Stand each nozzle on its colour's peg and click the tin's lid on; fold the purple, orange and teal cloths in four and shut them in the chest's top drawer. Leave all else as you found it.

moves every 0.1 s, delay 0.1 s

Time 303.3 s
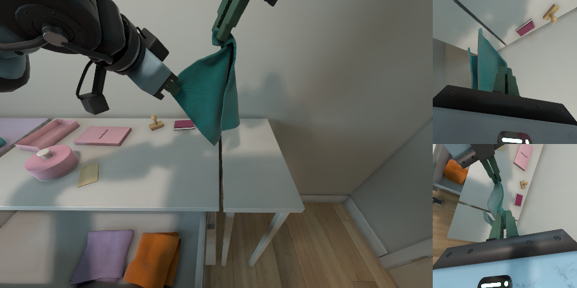C542 R501514344454587519450457575007e577506290 L477538338525569568430465562003e391513277 E500542

hold
hold
hold
hold
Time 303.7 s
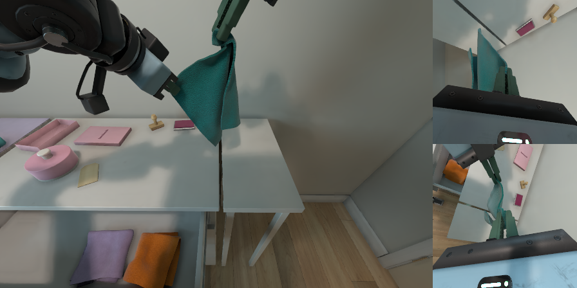C542 R501514344454587519450457575007e577506290 L477538338525569568430465562003e391513277 E500542

hold
hold
R498502498501497499500 L497500498498502501500
R497505495501494497500 L493500497496505502500
R496508492501492494500 L489500495495508504500
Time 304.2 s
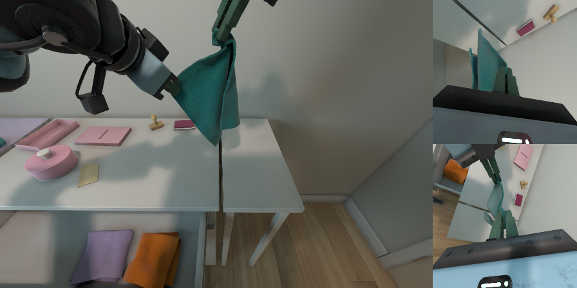C542 R500515343455587518447457573007e576506290 L476538337526571566431465564003e390514276 E500542

R495510490501490493500 L487501494494509505500
R494511489501488492500 L485500494493510505500
R494511490501488492500 L485500494492510505500
R494511490501488492500 L485500494493510505500e494499494
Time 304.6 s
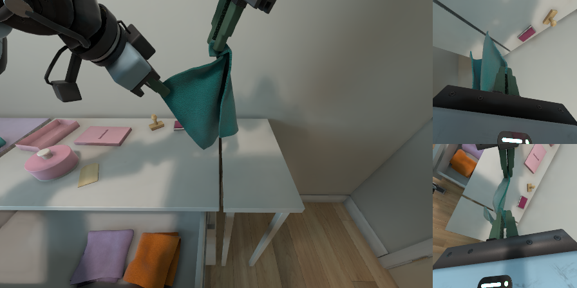C542 R498519339462592513432463563007e573506291 L470538335529578555443468576003e386515274 E500542

R495511490501488492500 L485500493493510505500
R495511489501488492500 L485500493493510505500
R495511489501488492500 L485500493493510505500
R495511490502489492500e493497499 L485500494493509506500
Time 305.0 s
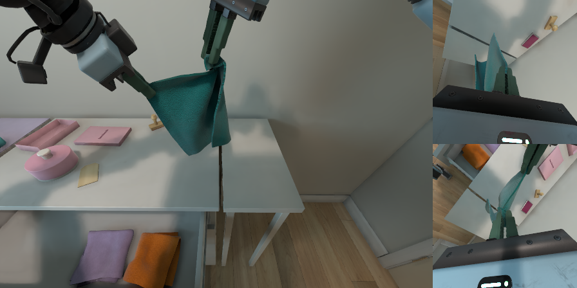C542 R496524334471595509418470549007e569507291 L464538332531585542457473586003e384515272 E500542

R495511490502489492500 L485500494493509506500
R495510490501488492500 L485499493493510505500
R495510490501488492500 L485500493493510505500
R495511490501488492500 L484500494493510505500
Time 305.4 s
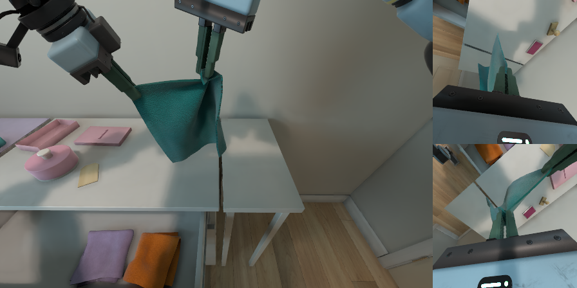C542 R494529330481598507408480534007e565506291 L458537329529591529472479594003e383516272 E500542

R496511490501488492500 L484500493492510505500
R496510491501489492500 L484500493492510506500
R495510491501489492500 L484500494493509506500
R496510491501490492500 L485499494494509505500
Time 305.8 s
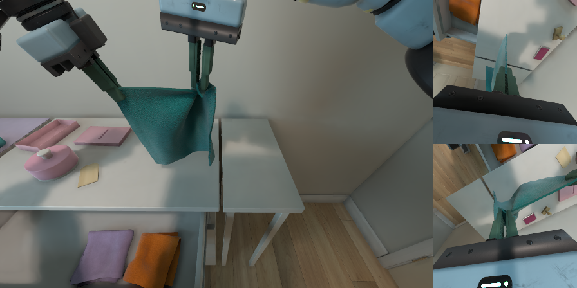C542 R492533326491599506402490517007e561507291 L451537326525596515488488599003e384516272 E500542

R497509493501491493500 L487499495495508504500
R498506495501493495500 L490499496496506503500
R500504497501496496500 L493500498497503503500
R502502498500498497500 L495500499498502502500
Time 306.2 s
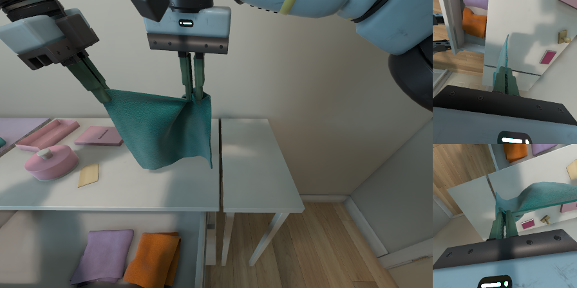C542 R490536323498600507400498504007e558507291 L446537324522597506499494600003e384516273 E500542

hold
L498499500
hold
hold
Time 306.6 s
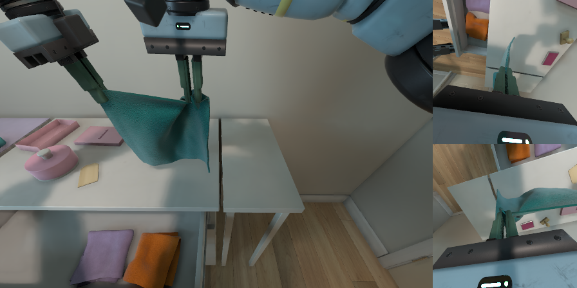C542 R490537322499600507400499502007e558507291 L446537324521598504500496600003e385516273 E500542

hold
hold
hold
hold
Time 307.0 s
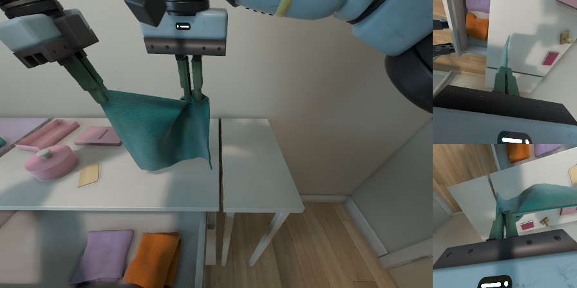C542 R489537322499600507400499502007e558507291 L446537324521598504501495600003e384516273 E500542

hold
hold
hold
hold
